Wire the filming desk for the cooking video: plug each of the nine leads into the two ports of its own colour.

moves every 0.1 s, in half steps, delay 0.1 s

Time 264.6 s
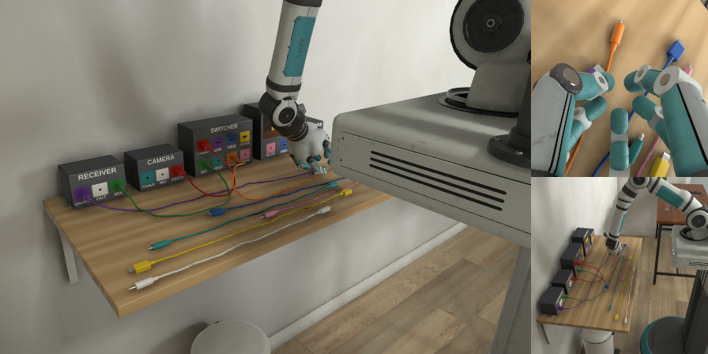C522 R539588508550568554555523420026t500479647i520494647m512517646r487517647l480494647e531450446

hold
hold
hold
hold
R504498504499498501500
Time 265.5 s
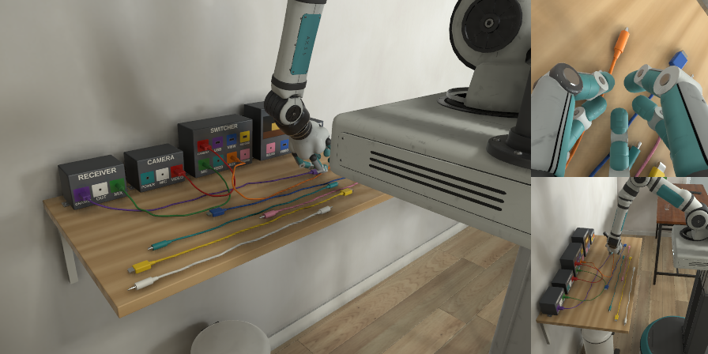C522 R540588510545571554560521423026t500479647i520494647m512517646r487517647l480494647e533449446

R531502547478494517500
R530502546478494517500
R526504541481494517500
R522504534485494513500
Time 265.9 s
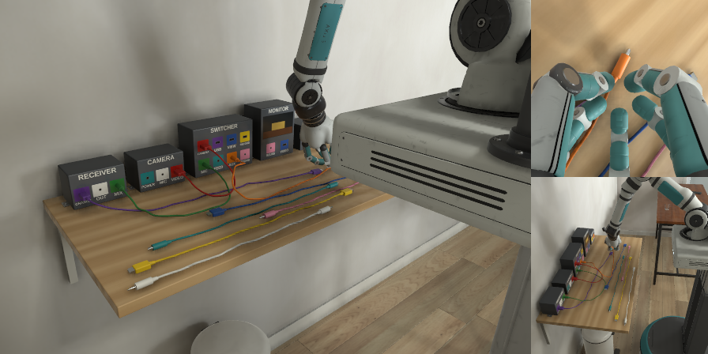C522 R545589520533584543561516422026t500479647i520494647m512517646r487517647l480494647e545446451

R518504527488496511500
R512504516491498508500
R507502507
hold
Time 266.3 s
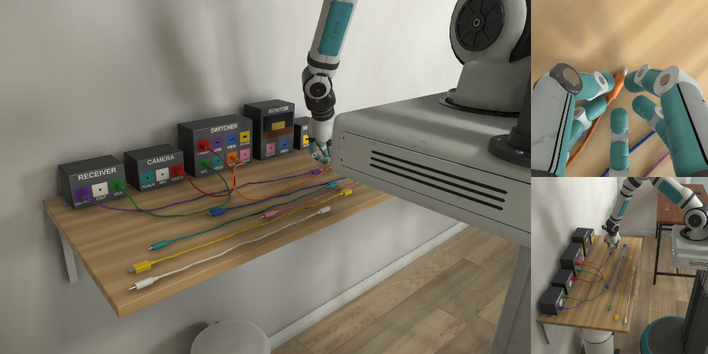C522 R548590525526589537562514422026t500479647i520494647m512517646r487517647l480494647e551446455

hold
R501504499
R501512499
R501518499
R501520499
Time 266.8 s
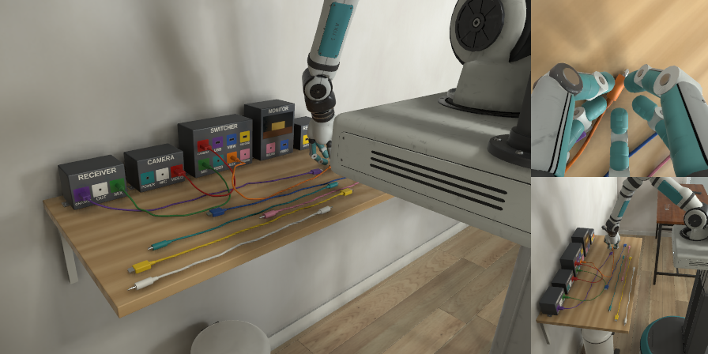C522 R548592525526589537561514422026t500479647i520494647m512517646r487517647l480494647e551447456

R504516499
R504508502
R512502511
R519502521
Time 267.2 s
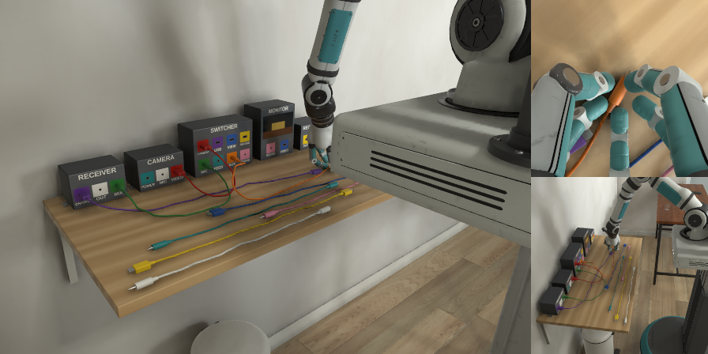C522 R548595526526589537562514422025t500479647i520494647m512517646r488516646l481494646e551450457

R522502528r499502501
R522502528l498499501
R523502525l497499501
R521500524
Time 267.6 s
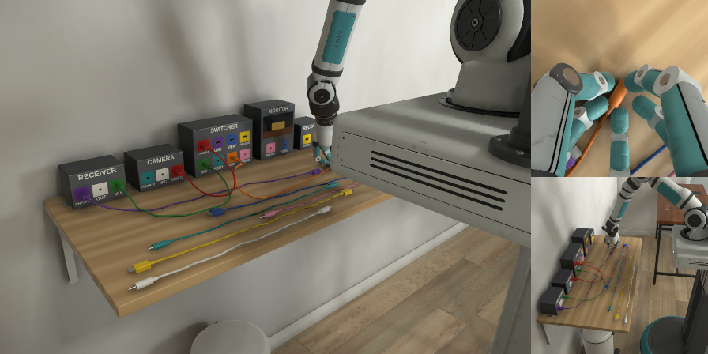C522 R552595531526589537561514422025t500479647i520494647m512517646r489516646l482494646e553451459

R515496516r498503501l496499501
R508490506
R502480496503500497500r498502501l497500501
R495472488507500493500r500500501l500500501
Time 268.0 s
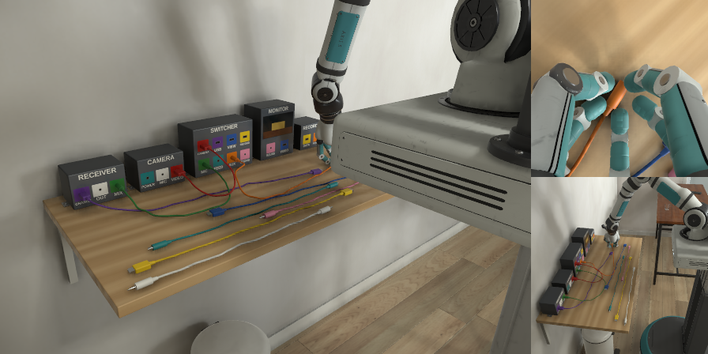C522 R555594535526589537561514422027t500479647i520494647m512517646r487518647l479493647e555452460

R489476478516500488500r500499500l501500500
R485484468522500483500
R481488463528500480500r501499499
R481490463530500479500
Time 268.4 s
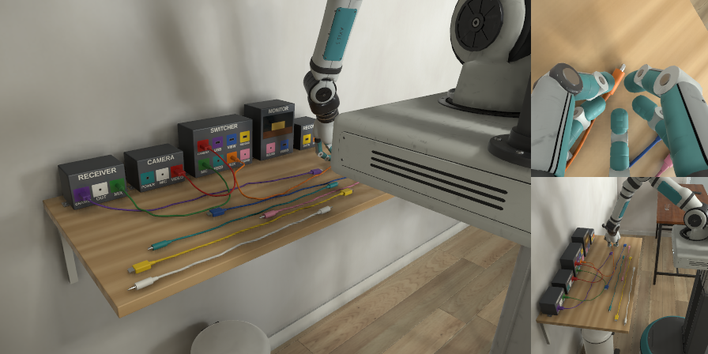C522 R553590531533582546563517424027t500479647i520494647m512517646r487518647l479493647e551449457

R483492469527500482500
R487492477521500487500
R497496487512500492500
hold
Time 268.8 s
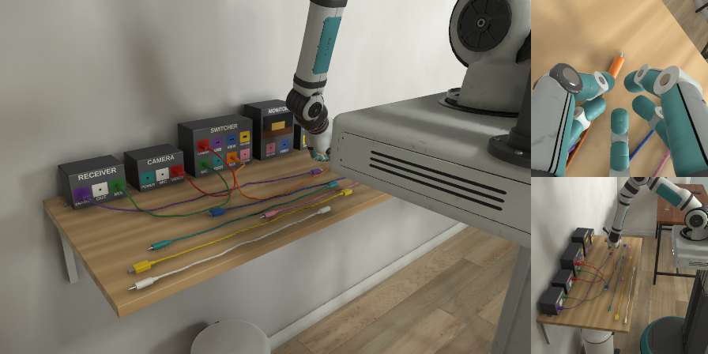C522 R549587525543567561566523428026t500479647i520494647m512517646r488517646l479493647e542451454

hold
R501498499
hold
hold
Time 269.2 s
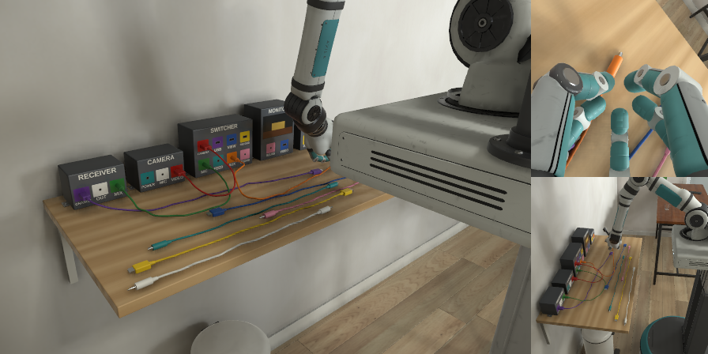C522 R549587524544566562566523429026t500479647i520494647m512517646r488517646l479493647e541451453

R506504510
R510510523500502500500
R515514532
R515518535499502501500
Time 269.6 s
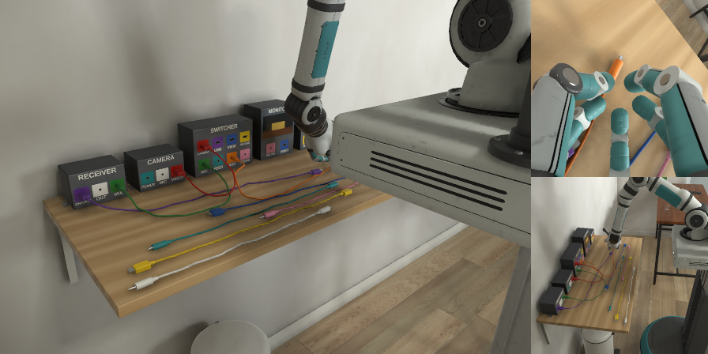C522 R550588527544565561565523428026t500479647i520494647m512517646r488517646l479493647e541453455

R511518525
R508518512
R505514503
R503510500t500502500i498501500m499499500r501499500l502501500
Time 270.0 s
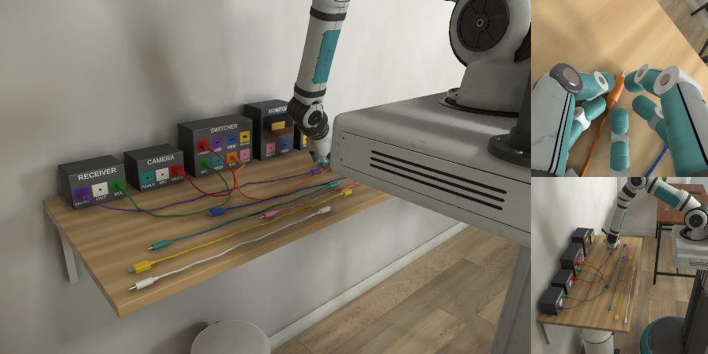C522 R552593532544566560565523427026t500479647i520494647m512517646r488517646l479493647e543457459

R501508499t500505500i495502500m497496500r502496500l505502500
R501508499t500505500
R503508500t500505500i494502500m497496500r501496501l504503500
R503508500t500505500i494502500m497496500r501496501l504503501
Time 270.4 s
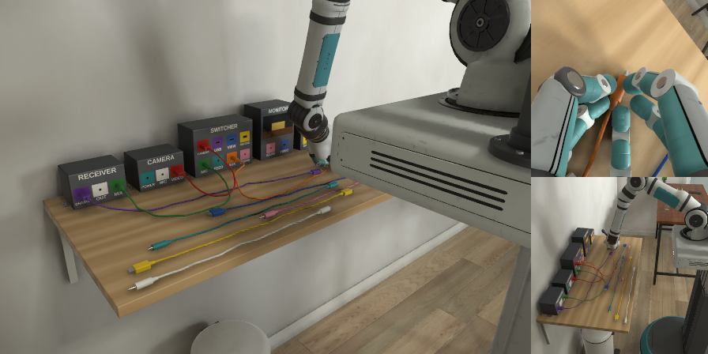C522 R552594532544566560565523427018t500483647i517495647m510514647r492514646l485493646e543459459

Rt500505500i494502500m497496500r500496501l503503501
R503506500t500505500m497496500r501496500l503503500
R503508500t500505498i492502496m496494497r502494497l506504497
Rt500516491i478507485m486482486r510481487l520509487
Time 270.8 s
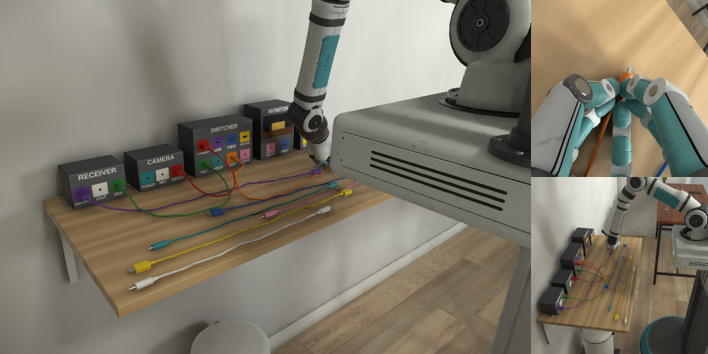C522 R552595532544566561565523427010t500487647i511497648m508511647r495511647l490495647e543460460

R504506499t500525483i467510473m479473474r517472475l530512475
Rt500523484i470510476m481475476r515474477l529512476
Rt500520486i474509479m482477479r514476480l526510479
Rt500519487i476508481m484479481r513477481l524510481
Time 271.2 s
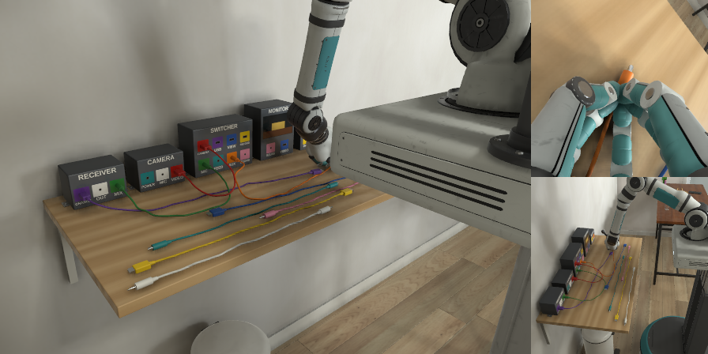C522 R552596533544566561565523427004t500490646i506498645m507508646r497509645l492496646e542460460

Rt500517489i478507483m485480483r512479483l523509483
Ri479507484m485481483r511479484l522509483
R503500497t500516489m486482484r511480484l521509484
R503494497t500516490i480507485m486482485r510481485l520508485
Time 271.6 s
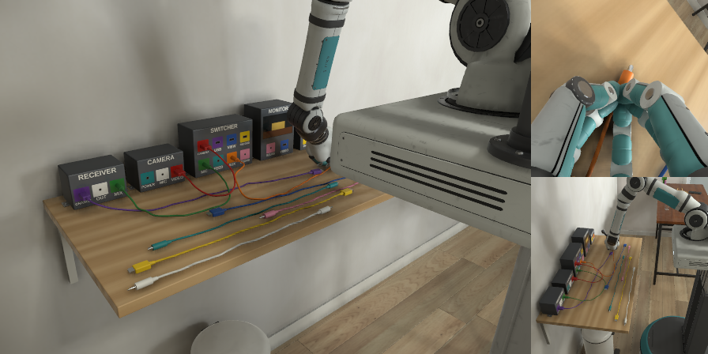C522 R552596533544566561565523427004t500490646i506498645m507508646r497509645l492496646e542460460

R503486497t500515490i481506486m486483485r510481486
R503478497
R503474497l520508486
R501472499t500501499i500501500m498499499r498498499l501502499
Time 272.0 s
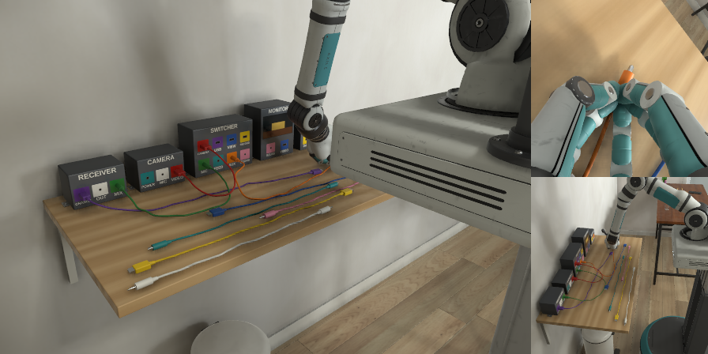C522 R552593532544566561565523427005t500490646i506498645m507508646r497509646l492496646e543458459

R501474499t500507496i492503495m493492494r503491494l509504494
R500476500t500513492i484505489m488485488r509484489l517507488
R501484499t500519488i477508482m484479482r514478482l524509482
Rt500520487i476508481m484478480r514477481l525510480
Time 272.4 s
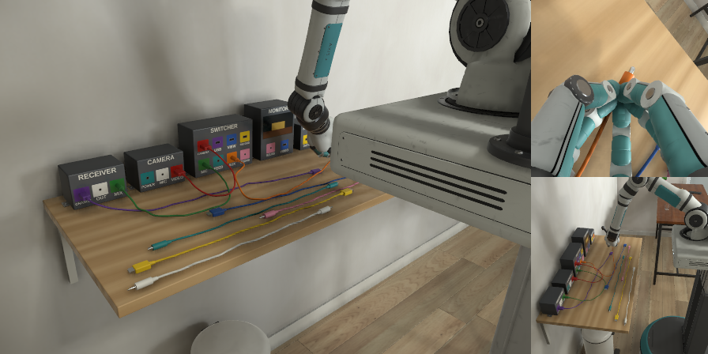C522 R552588532544566561565523427006t500489646i507498645m507509646r495510646l491496646e544454457

Rt500519488
Rt500518488i478507482m485479481l524509481
Ri479507483m485480482r513478482l523509482
Rt500517489i479507484r513479483
Rm485480483l523509483
hold
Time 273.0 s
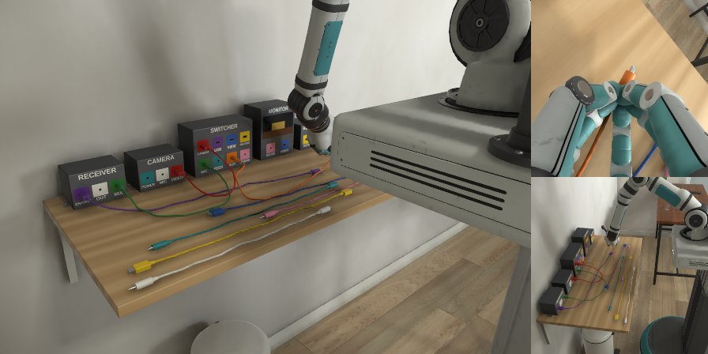C522 R552587532544566561565523427005t500490646i505498645m506508646r496510646l492496646e544453456

Ri480507484r512479483
Rm486480483l522509483
R506496500t500502501i503499502m498498501r497500501l499501501
R511494503t500504501m497497501
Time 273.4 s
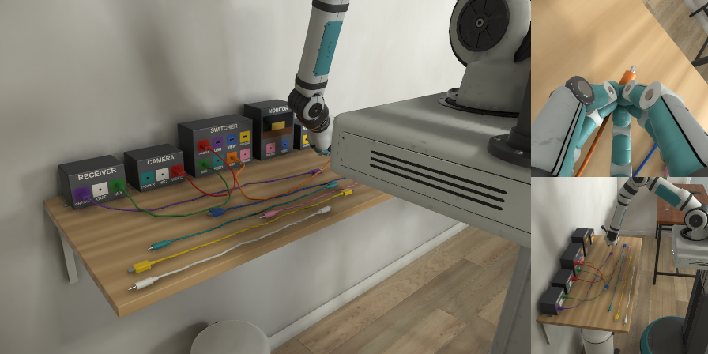C522 R552587532544566561565523427005t500490646i505498645m506509646r496510646l492496646e544453456

R524490508499496501500t500505500m496495501
R542488514494492502500t500509498m494491499
R561486521493490504500t500510498m494490498
R575486527493488507500t500511498
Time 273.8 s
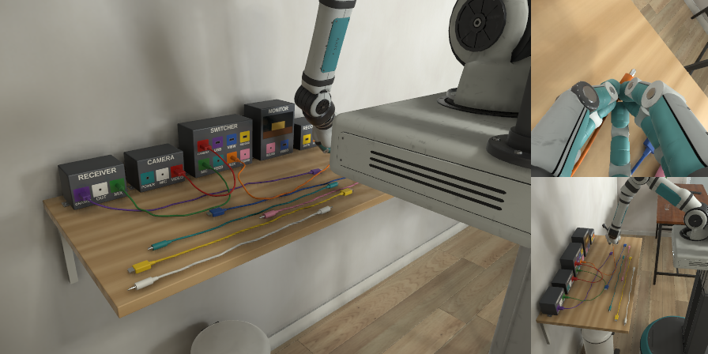C522 R557586534542568560567522429008t500490649i509498647m506510651r492512648l489497648e548451457

R580490530491486508500t500511497i496500498r503495497l506501497
R582492529490486506500t500509494i493501496m494490494r505493496l508502496
R575496527491488505500
R561498523493490504500i494501497
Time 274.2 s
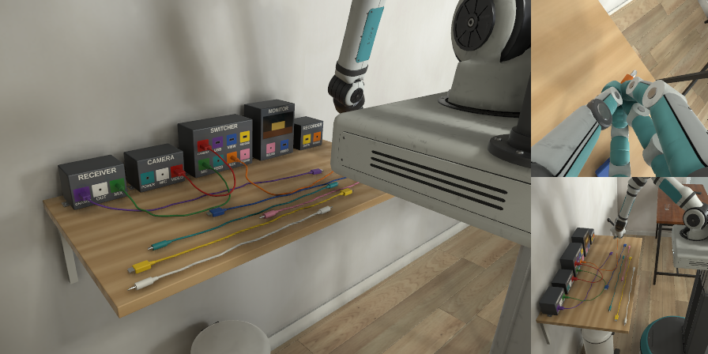C522 R573584541533573559572521434004t500493651i510498647m504508651r492512648l489497648e563447459

R543500515494492502500t500507495r504493496
R525500507497494503500m494491495
R511500503499496501500i495501497l507502496
R500496503497496500500
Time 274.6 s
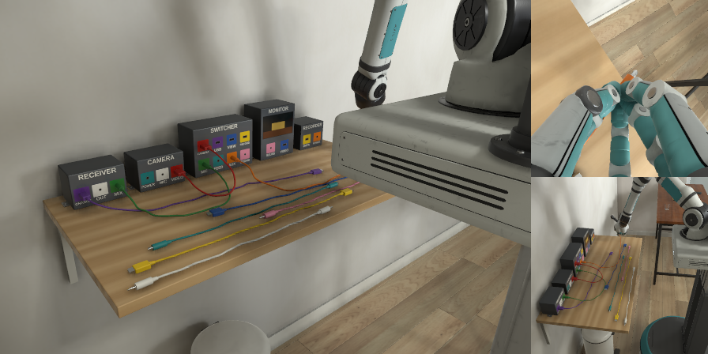C522 R583584545527577558576520438004t500492649i510498647m503508651r492512648l489497648e571447460

R490494504494490500500
R481492509493480501500i496501497m494491495l506503496
R477492513490472501500m493491495r503493496
R472494517487464501500t500507496
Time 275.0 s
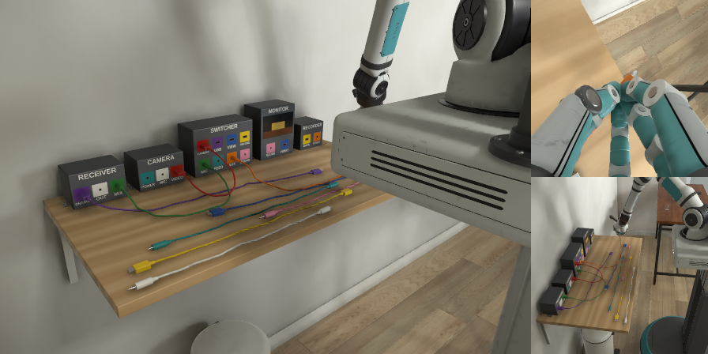C522 R581584547523579557581517444004t500492649i510498647m503507651r492512648l489497648e572446460

R469496519487460501500
R466498522489458502500i496501498
R465498521490458504500
R465498523493456504500m493492495l506503496
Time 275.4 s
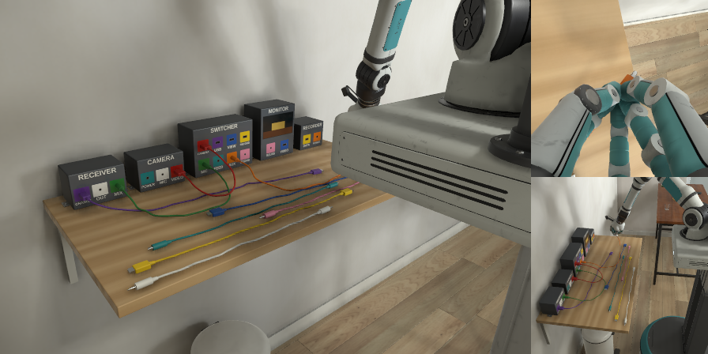C522 R574584551506584553594513468004t500492648i510498646m502507651r491511648l489496648e574446460

R465498523494456502500r503494496
R468500521497460503500i497501498
R470500521500464506500
R470500524502464506500t500506496
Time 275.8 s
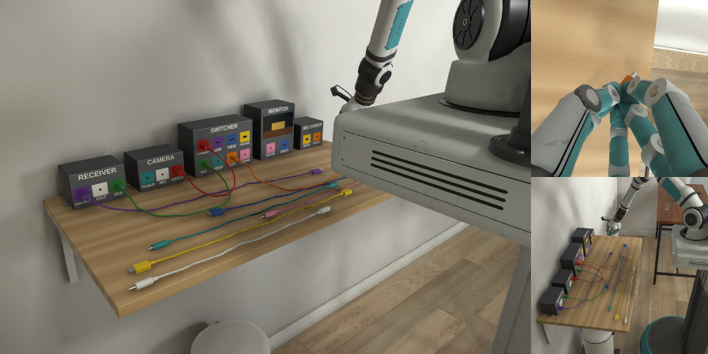C522 R565584556489587548599514498004t500492648i510498646m502507650r491512648l488496647e576449463

R466504525504460504500m493492495
R464504526507462505500l506503497
R467506526507466505500
R472506525507474505500i497501498r504494496l505504497
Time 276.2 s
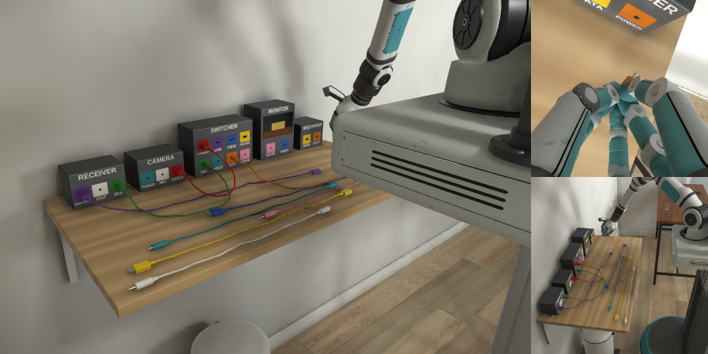C522 R558585561473585545595517526004t500492648i511498646m501507650r490512647l488496647e577455466

R478506520505482503500
R485504510504490502500r504494496
R491500505
Rt500505497
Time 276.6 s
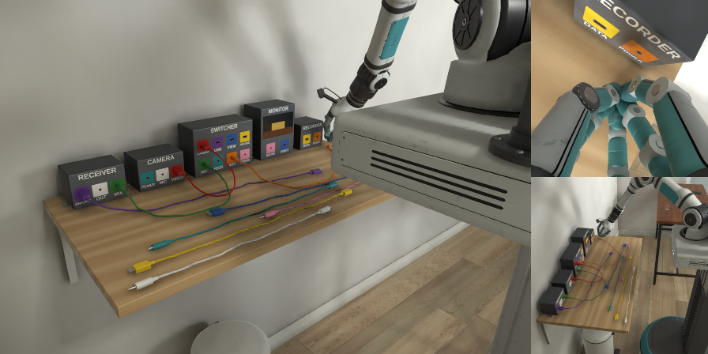C522 R552587566464583543590518540003t500492648i511499646m500506650r489511647l489498647e577461469

hold
Ri497501498m495493496
hold
Rl504503497
hold
R499498496r504495497
hold
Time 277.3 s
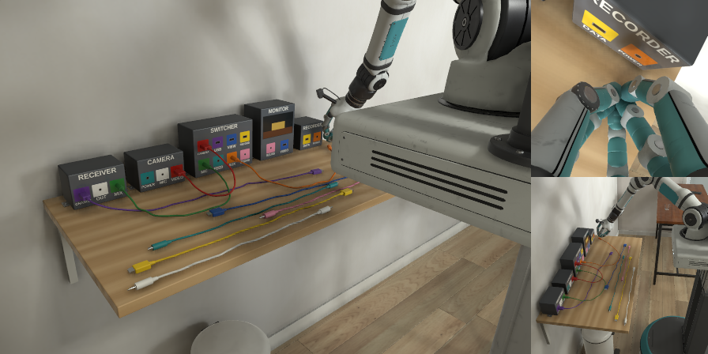C522 R552587567464583544590518540003t500492647i511499645m500505649r489510647l489498647e577461469

Ri497501499l504503498
Rm496494497
Ri498501499r503495497
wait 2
R500496497499502499500m497494497
R500496494499506496500t500503498i499500499m498496498r502496498l502502498
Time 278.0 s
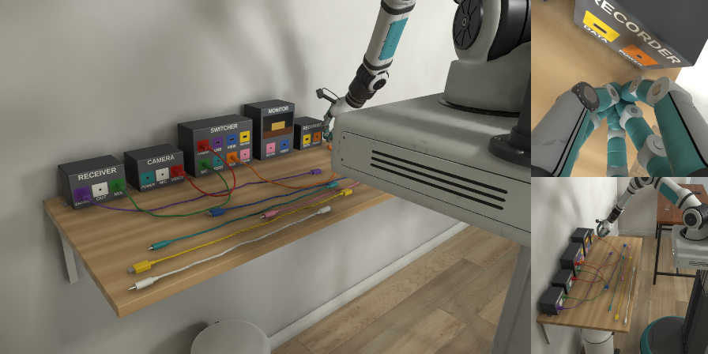C522 R552587566464583543590518540003t500492647i511499646m500505649r488510647l488498647e577461469

R499496493499510493500t500495499i506498500m503503499r499501499l496500499
R499498490498516491500t500487499i512496501m509511499r496505500l489498500
R501498489498520489500t500486499i513496501m510513497r495506499l488498500
R502498485502526487500i508496501m509512499r497505500l491498501
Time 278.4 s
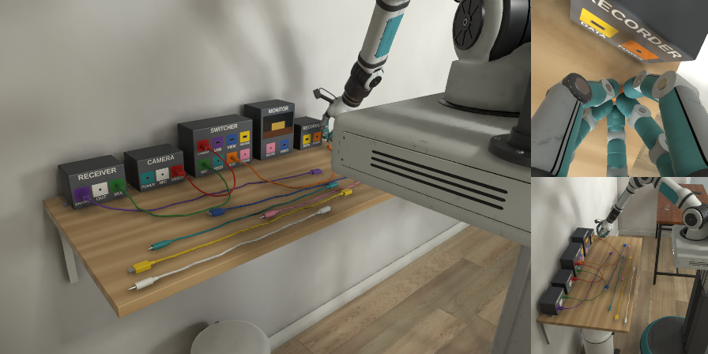C522 R552587565473585545594513531013t500484647i518497646m503508647r486513647l483497646e574459468

R504496483506532489500t500496500i503498500r499503500l497498500
R503498482510534491500i499499500m503503500r501502500l500499500
R504500480515536490500t500501500m502501500r502501500l501499500
R507502478516532494500i498500500m502500500
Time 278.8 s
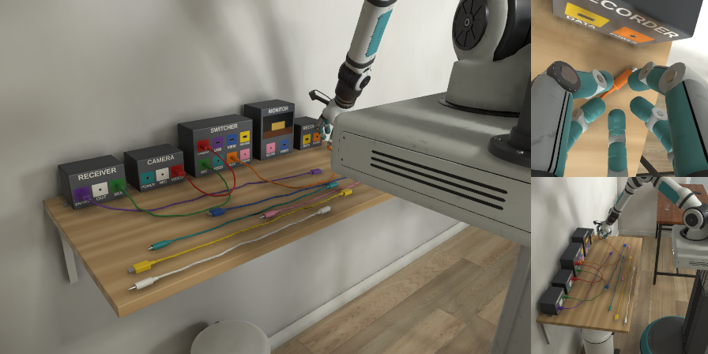C522 R553587563491584554599504509027t500477646i523494646m510517646r485517646l478495646e569455465

R506502479517526498500l501500500
R505500485517522504500r501500500l501500500
R504500486517518507500i499500500
R503500489516514509500l501499500
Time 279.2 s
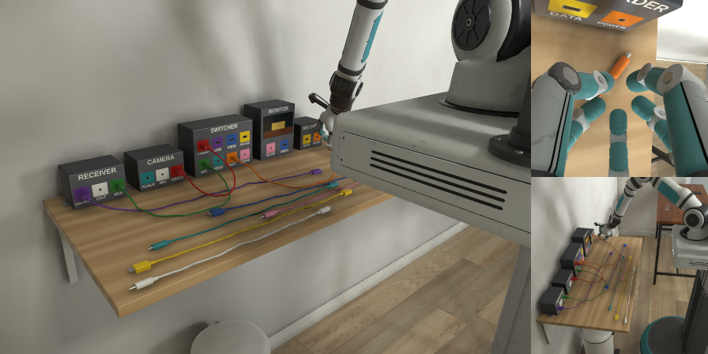C522 R554587560503576564599505490027t500478646i522494646m511517647r486517646l478494646e564454464

R503500489518512514500r501500500
R505500490515510516500t500501500i499499500m501500500l501499500
R505500490512508516500l501500500
R503500492510506515500
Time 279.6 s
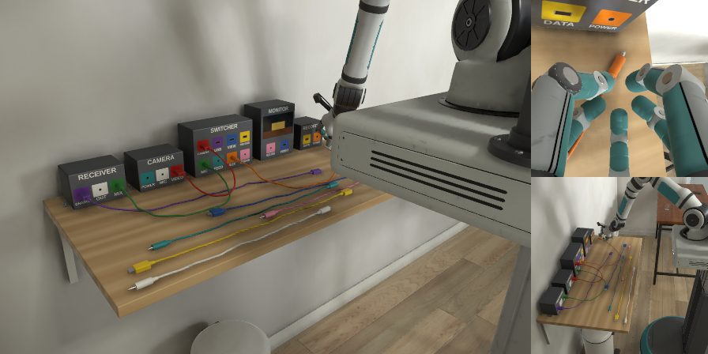C522 R555587558501569572597516483026t500479646i521494646m512517647r487517646l479493646e564454464

R503500495506504510500i499500500
R502500496
R500500497501500501500
hold
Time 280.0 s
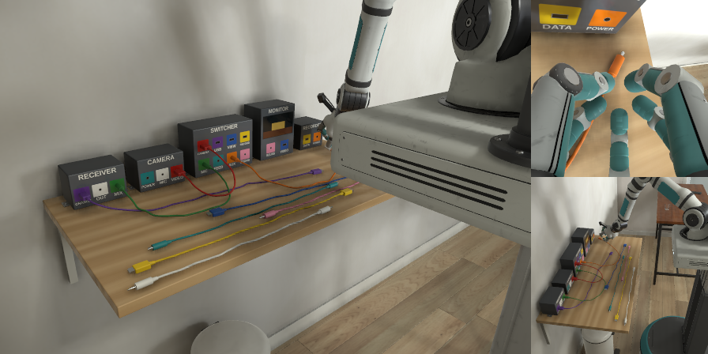C522 R555587557498566575596523482026t500479646i520493646m512517647r487517646l480493646e565455465

hold
hold
R501500510
R497506524500502500500
R494512532
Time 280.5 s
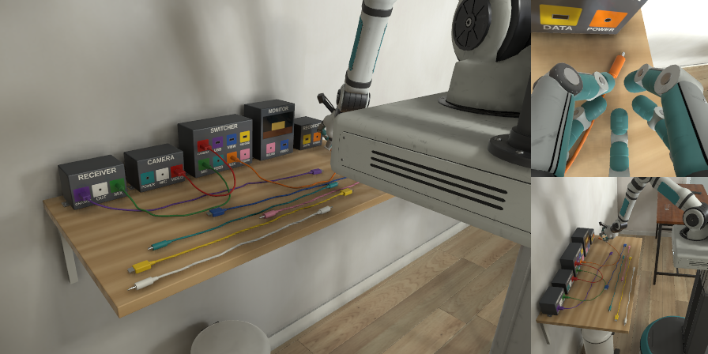C522 R555587558498566575596523482026t500479646i520493646m512517647r487517646l480493646e565456465

R492516536500502500500
R495518528
R499518514
R501512504
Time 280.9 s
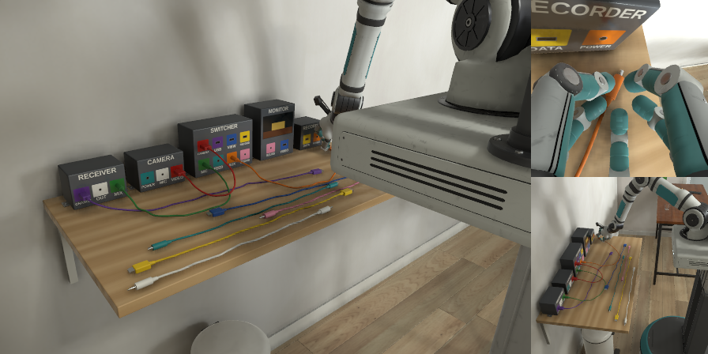C522 R554591566499566575595523480026t500479646i520493646m512517647r487517646l480493646e564462468

R500510500t500501500i499500500m499499500r501499500l501500500
R500506500t500504500i496502500m497496500r503497500l504501500
R500508497t500504500l504502500
R500508497t500504500i496502500m497496500r501497500l504502500
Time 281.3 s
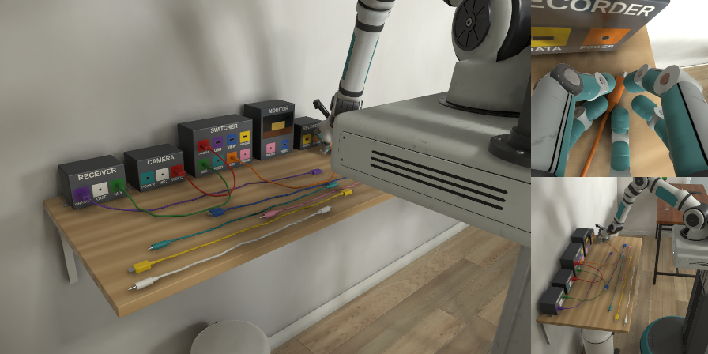C522 R553594566499566575595523481023t500480646i519494646m512516647r489516646l482493646e564464469

R500506497t500504500i495501500m497496500r501496501l503502501
R501506499t500504500i495501500m497496500l503502501
R501506499t500504500i495501500m497495500r500496501l503502501
R501506499t500505500i495502500r501495500l503503500
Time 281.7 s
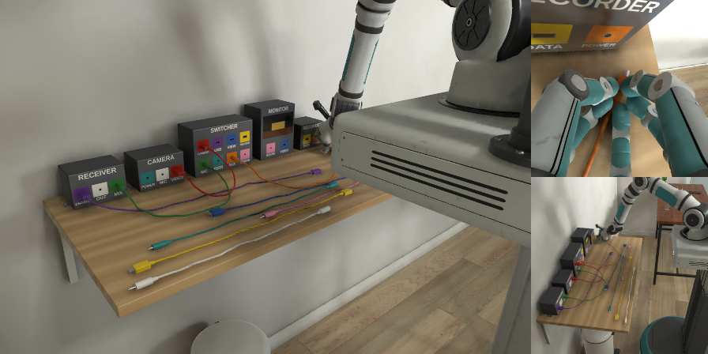C522 R553595566499566575595523481012t500485646i514495647m508511647r493512646l487494647e564465469

R501506499t500505497i493503496m495493495r503493496l507504496
R501506499t500517490i477508484m484480483r512480485l522510484
Rt500527480i465512469m477470468r519469470l534514469
Rt500527480i465512468m477469466r520469468l535514467
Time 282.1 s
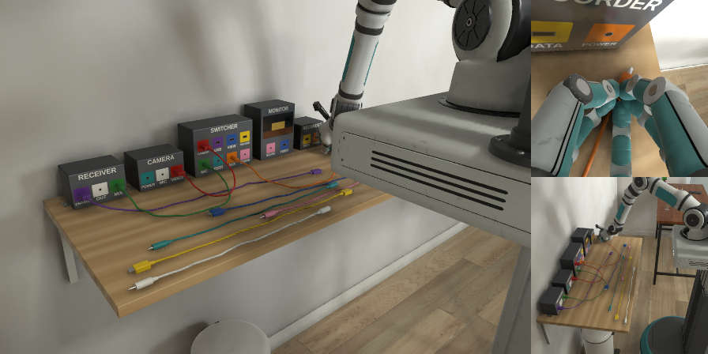C522 R553595566499566575595523481005t500489646i509496646m507508646r496510646l491495646e564466469

Rt500527479i466512467m477470465r520468467l535514466
Rt500525480i468511469m479471468r519469468l534513467
Rt500525481i468511470m480472469r518470469l533513469
R500498497t500524482i469511471m480473470r518470470l533512470
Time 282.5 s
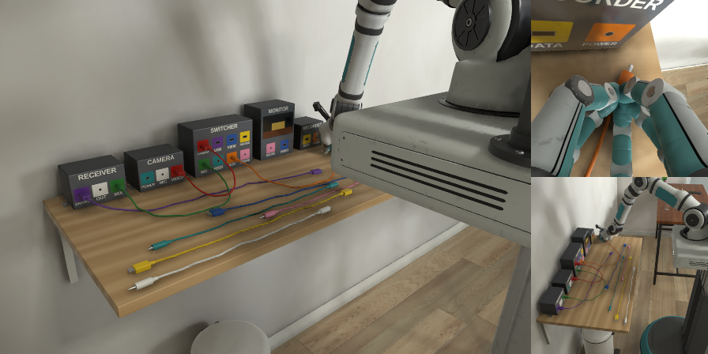C522 R553596566499566575595523481002t500491645i507497645m505506645r497509645l492496645e564466470

R500492497i469511472r518470471
R501484499m479473471l532512471
R501476499t500523483i470511473r517470472
R502474496m481473472r516471472
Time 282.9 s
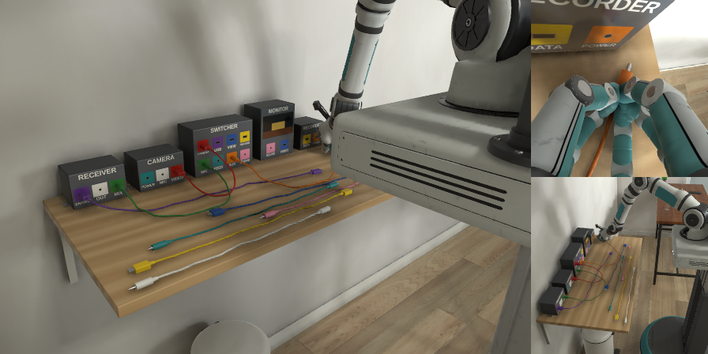C522 R553594567499566575595523481002t500491645i507497645m504506645r498510645l492497646e564465469

R500472497t500499502i503500502m501503502r496499501l498500501
R500472500t500506496i490504494m493491493r504488493l512504493
R501474499t500516489i477509483m485481482r513477482l524508482
Rt500503498i497502498m497497498r501495498l504502498
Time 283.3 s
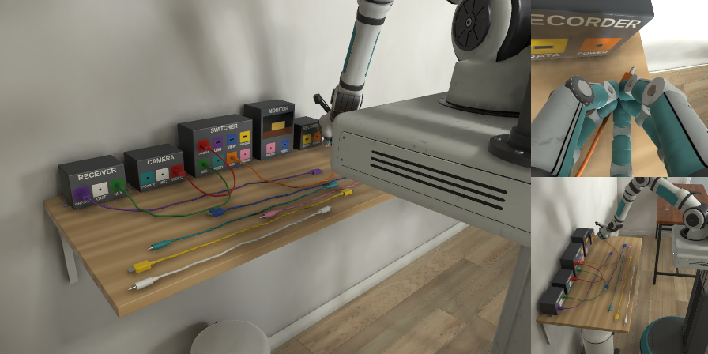C522 R553589567499566575595523481006t500489647i509496646m506507646r495511647l490497647e564460467

R500494497t500511494i486506491m491488491r508485490l514506490
Rt500518489i477509482m485480482r514477481l524509481
Rt500521487i473510479m483477478r516474478l527509478
Rt500519488i475509481m484479480r514476480l525509480
